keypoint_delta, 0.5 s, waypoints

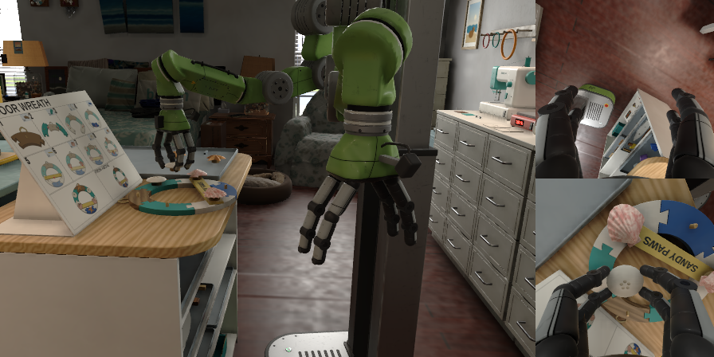R -251 281 1167, 0 100 0, 78 0 -63, 41, tips 18 -28 147, 18 29 147, -18 28 147, -18 -27 147. L 128 239 557, 0 100 0, -91 0 -42, 126, tips 18 74 147, 18 -74 147, -18 -74 147, -18 74 147. Base. Camera 359, 0 26 96, 100 -1 0

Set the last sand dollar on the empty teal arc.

R493501363513501493484501505t500502500i500497499m500496499r500502499 L500500500 B500500500
